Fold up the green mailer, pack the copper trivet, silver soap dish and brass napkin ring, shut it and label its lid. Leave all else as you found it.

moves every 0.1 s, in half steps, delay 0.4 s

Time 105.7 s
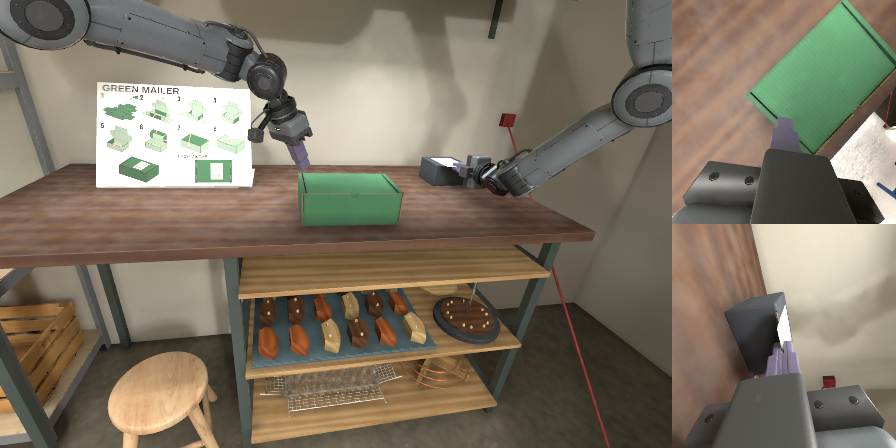C526 R602565510478510597498400509000e630501393 L484555440531590531569501428000e411486361

R502464481
R502448469
R491438451
R471438434
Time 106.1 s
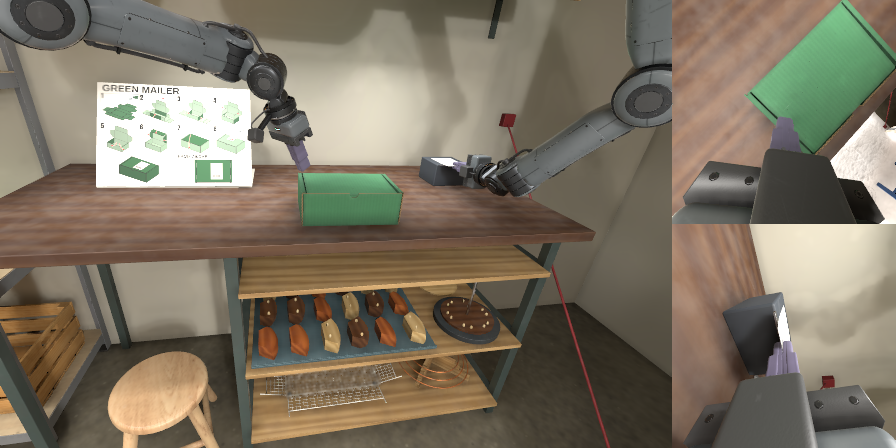C526 R602565510478510597498400510000e632500392 L484555441531590531569501428000e411486361

R448458422
R430478422
R418492424500502500500
R417496426
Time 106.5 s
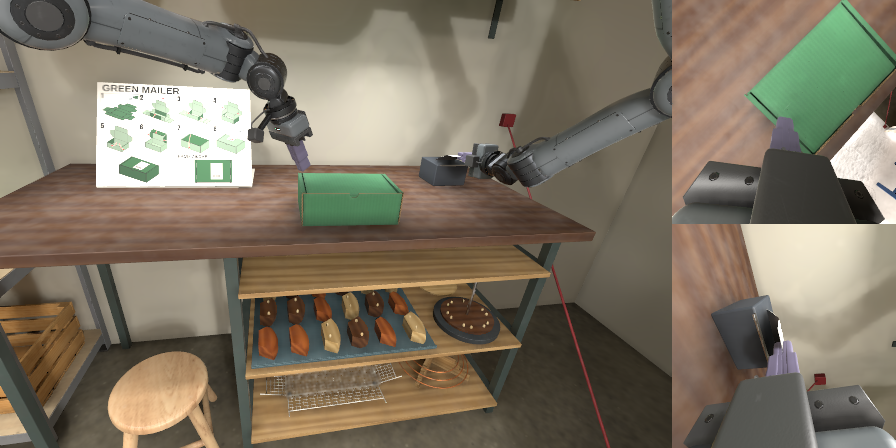C526 R602555503478511597497401510000e640495384 L484555440532590531569501428000e411486361

R417498426500502500500
R419498426
R419498426500502500500
R419498426
